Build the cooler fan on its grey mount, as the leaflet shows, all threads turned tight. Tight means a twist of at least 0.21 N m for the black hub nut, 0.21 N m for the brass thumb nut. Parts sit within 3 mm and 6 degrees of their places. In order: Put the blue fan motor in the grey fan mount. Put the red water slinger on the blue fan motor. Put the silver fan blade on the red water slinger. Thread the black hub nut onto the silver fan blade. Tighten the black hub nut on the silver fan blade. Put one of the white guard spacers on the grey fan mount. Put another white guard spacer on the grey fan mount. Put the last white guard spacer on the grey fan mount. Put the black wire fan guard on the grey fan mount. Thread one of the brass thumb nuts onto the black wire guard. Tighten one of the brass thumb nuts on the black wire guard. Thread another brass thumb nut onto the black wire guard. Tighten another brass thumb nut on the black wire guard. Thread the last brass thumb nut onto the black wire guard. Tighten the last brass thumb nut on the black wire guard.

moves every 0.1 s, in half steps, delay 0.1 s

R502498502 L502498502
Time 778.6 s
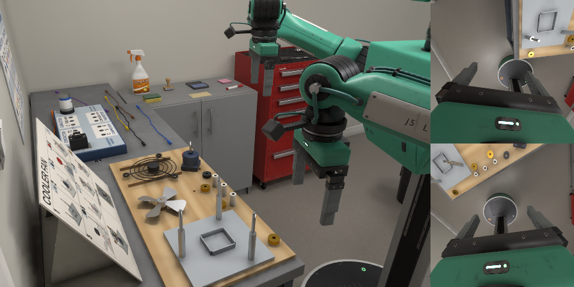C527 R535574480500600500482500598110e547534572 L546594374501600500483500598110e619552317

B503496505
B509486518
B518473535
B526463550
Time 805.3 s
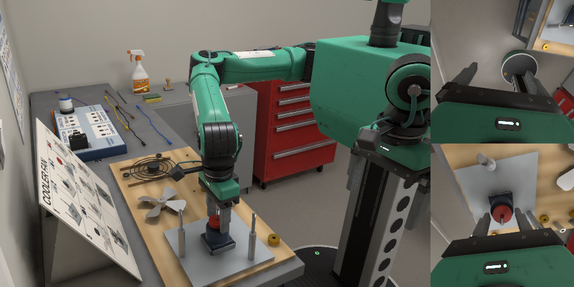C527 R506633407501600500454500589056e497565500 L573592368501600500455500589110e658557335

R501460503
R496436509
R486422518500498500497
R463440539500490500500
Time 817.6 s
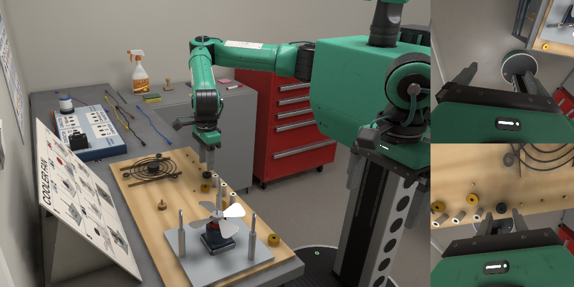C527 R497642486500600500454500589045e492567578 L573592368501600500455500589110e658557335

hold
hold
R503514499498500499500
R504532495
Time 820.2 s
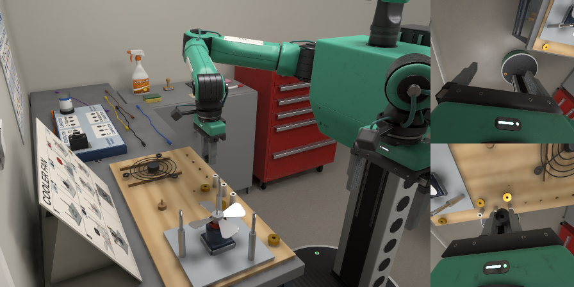C527 R500618456501600500454500589029e487555549 L573592368501600500455500589110e658557335

R512450406
R511460403
R513474399e516484398
R512486397
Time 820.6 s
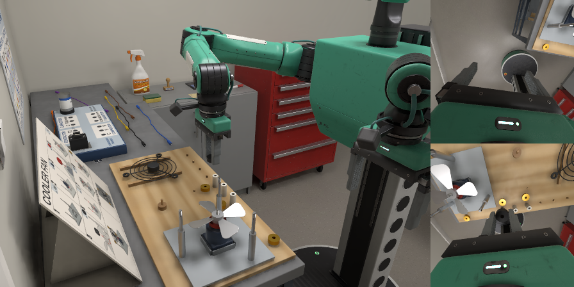C527 R503610435501600500454500589029e489551528 L573592368501600500455500589110e658557335

R512496397
R511506399
R511518403
R508532428
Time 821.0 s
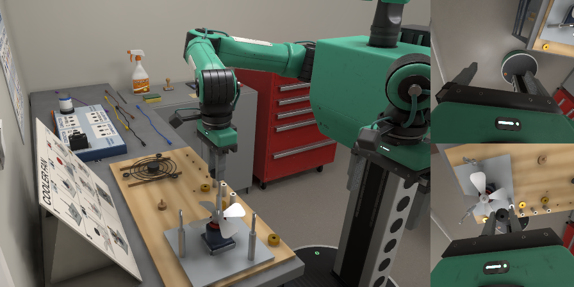C527 R506611413501600500454500589029e496553506 L573592368501600500455500589110e658557335

R503542460
R501536487
R500524500
R501514503
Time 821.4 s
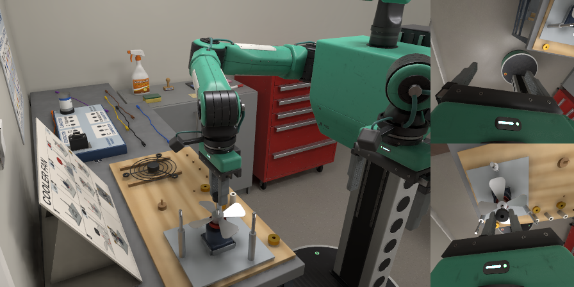C527 R506618407500600499454501589029e497557501 L573592368501600500455500589110e658557335

R501512503
hold
hold
hold
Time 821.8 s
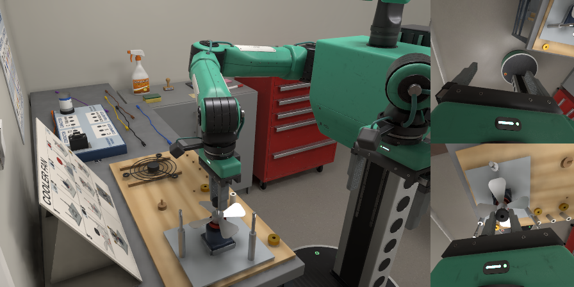C527 R506620407500600499454501589029e497558501 L573592368501600500455500589110e658557335

hold
R501502503500498500500
R498506504
R498508504
R499506502
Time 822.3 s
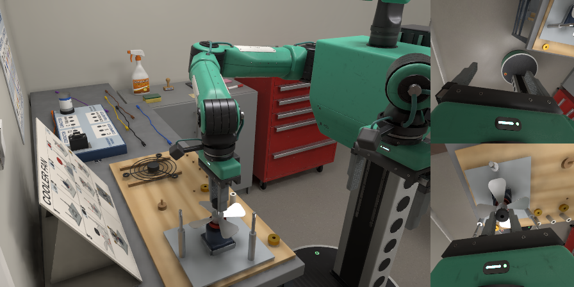C527 R506621407501600500453501588029e497559501 L573592368501600500455500589110e658557335

R501506503
R503508503
R501508503
R501508503
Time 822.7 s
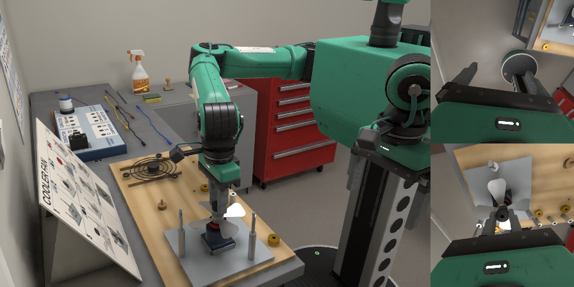C527 R506624407500600500453501588029e497560501 L573592368501600500455500589110e658557335

R501510503
R500508504
R500504504
hold
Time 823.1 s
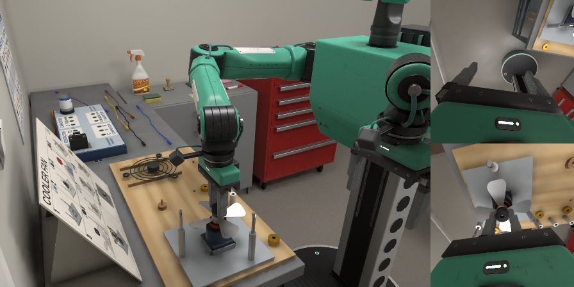C527 R506625407500600499453501588029e497560501 L573592368501600500455500589110e658557335

hold
R501502503500544500500
R501502503500590500500
R501502503500610500500e504488495
R501502503500610500500
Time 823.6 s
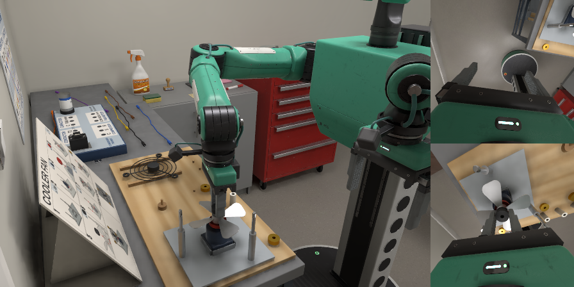C527 R506625407500600499501501600029e497559500 L573592368501600500455500589110e658557335

R501502503501610498500
R501502503501610498500
R501502503500612500500
R501502503500610500500
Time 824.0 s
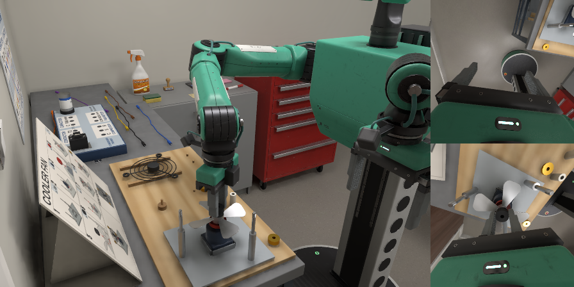C527 R506625407500600499565500576029e498557500 L573592368501600500455500589110e658557335

R501502503501610498500
R501502503501612498500e506488491
R501502503501610498500
R501502503501610498500
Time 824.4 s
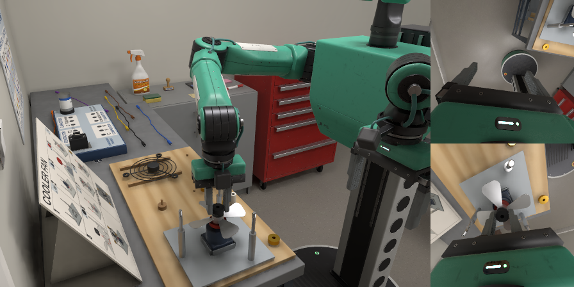C527 R506625407500600499600500496029e498554500 L573592368501600500455500589110e658557335

R501502503501612498500
R501502503501610498500
R501502503501610498500
R501502503500610500500
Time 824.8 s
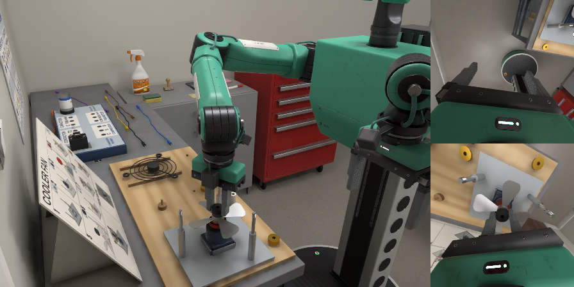C527 R506625407500600500567500426029e499551499 L573592368501600500455500589110e658557335

R501502503500612500500
R501502503500610500500e508484490
R501502503500610500500
R501502503500610500500
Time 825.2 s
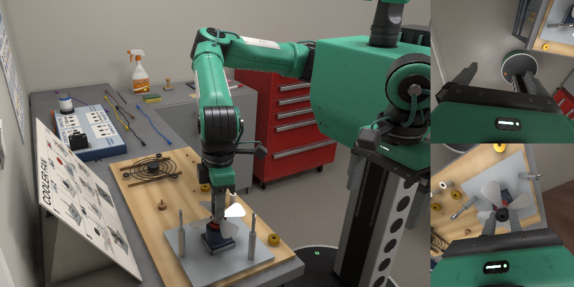C527 R506625407500600500493500400029e501547498 L573592368501600500455500589110e658557335

R503502503500610500500
R503502503500610500500
R503502503500610500500e512482487
R503502503500604500500
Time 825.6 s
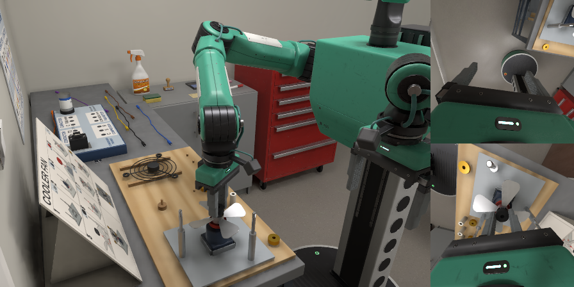C527 R506625407500600500424500435029e502543497 L573592368501600500455500589110e658557335

R503502503500568500500
hold
hold
hold
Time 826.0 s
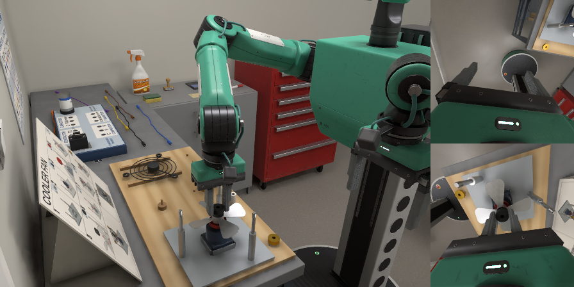C527 R506625407500600500408500460029e503541497 L573592368501600500455500589110e658557335

R501498503
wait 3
R501498503500500500510
R501498503500500500508
hold
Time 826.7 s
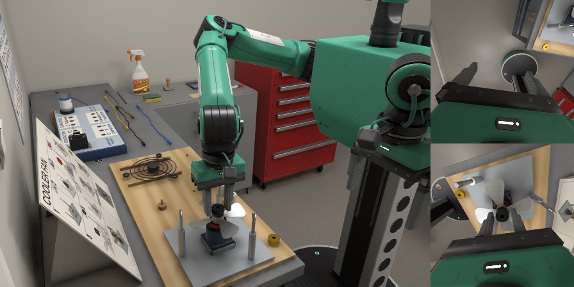C527 R506625407500600500408500460037e503541497 L573592368501600500455500589110e658557335

hold
R501498503500484500500
R503500503500442500500
R502502505498406499500
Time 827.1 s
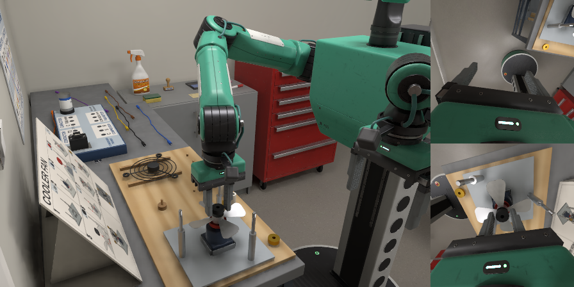C527 R506625407500600500423500436037e503542497 L573592368501600500455500589110e658557335

R500500504498392499500
R499498502500390500500
R501496503500388500500
R501498503497388501500
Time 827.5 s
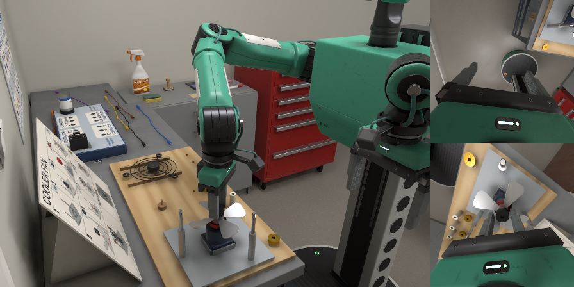C527 R506625407501600500493500400037e501547498 L573592368501600500455500589110e658557335

R500498504497390501500
R501496503500390500500
R501498503500390500500
R502498501500388500500
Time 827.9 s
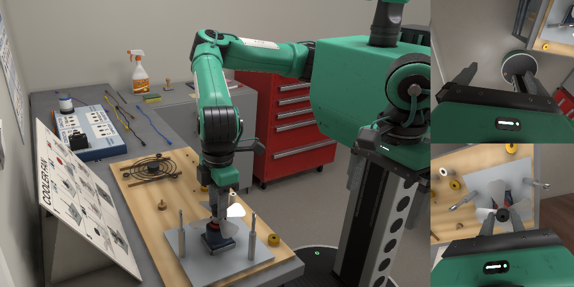C527 R506625407501600500559500419037e499551499 L573592368501600500455500589110e658557335

R501498503498388499500
R501498503498388499500
R498498504497390501500e498510499
R501498503499390502500
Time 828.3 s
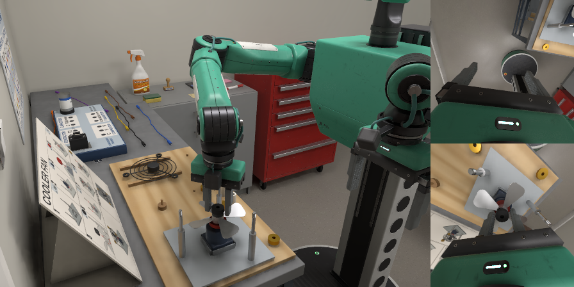C527 R505625407500600499600500498037e498554500 L573592368501600500455500589110e658557335

R501498503500390500500
R501500503500390500500
R500498504500388500500
R501498503500388500500
